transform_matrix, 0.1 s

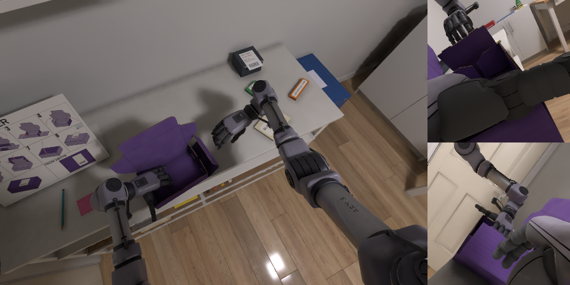R 507 -217 913, -9 44 -89, -11 89 45, 62, tips 16 9 126, 24 87 128, 5 85 129, -14 84 125, -36 84 110. L 465 88 826, -5 -24 -97, -20 95 -23, 73, tips 120 4 40, 24 -84 124, 5 -84 121, -14 -83 119, -42 -112 96. Base. Camera 215 -25 1662, 38 -18 -91, -42 -91 0
right matrix: -0.991 -0.106 -0.086 0.507 -0.133 0.888 0.440 -0.217 0.029 0.447 -0.894 0.913; gripper: 0.062; thumb: 0.016 0.009 0.126; index: 0.024 0.087 0.128; middle: 0.005 0.085 0.129; ring: -0.014 0.084 0.125; little: -0.036 0.084 0.110
left matrix: -0.978 -0.204 -0.046 0.465 -0.188 0.952 -0.242 0.088 0.093 -0.228 -0.969 0.826; gripper: 0.073; thumb: 0.120 0.004 0.040; index: 0.024 -0.084 0.124; middle: 0.005 -0.084 0.121; ring: -0.014 -0.083 0.119; little: -0.042 -0.112 0.096
base: 0.000 0.000 0.000

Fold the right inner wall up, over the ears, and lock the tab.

right matrix: -0.991 -0.106 -0.086 0.506 -0.133 0.888 0.439 -0.218 0.030 0.447 -0.894 0.913; gripper: 0.047; thumb: 0.017 0.018 0.125; index: 0.024 0.082 0.128; middle: 0.005 0.077 0.127; ring: -0.014 0.079 0.124; little: -0.035 0.083 0.110
left matrix: -0.973 -0.219 -0.072 0.460 -0.200 0.959 -0.202 0.088 0.113 -0.182 -0.977 0.811; gripper: 0.072; index: 0.024 -0.083 0.124; middle: 0.005 -0.084 0.122; ring: -0.014 -0.082 0.120; little: -0.042 -0.114 0.094
